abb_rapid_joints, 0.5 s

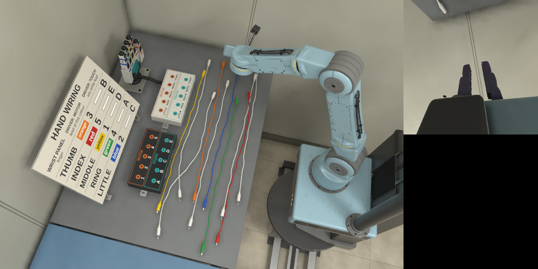R joints 22 19 2 105 -80 63 -89, 490 -308 212, 2 -77 -64, 100 1 1, 19. Torso joints 402. Base. Camera 468 594 1296, 9 -43 -90, -97 -23 1
MoveAbsJ [22.4,18.8,2.5,105.5,-80.5,63.5,-89.1], vmax, fine, tool0;
g_MoveTo 19.2;
Set_torso [401.7];
Set_base [0.0,0.0,0.0];

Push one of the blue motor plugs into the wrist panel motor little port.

MoveAbsJ [22.5,18.4,2.6,104.8,-80.0,64.1,-90.5], vmax, fine, tool0;
Set_torso [349.9];
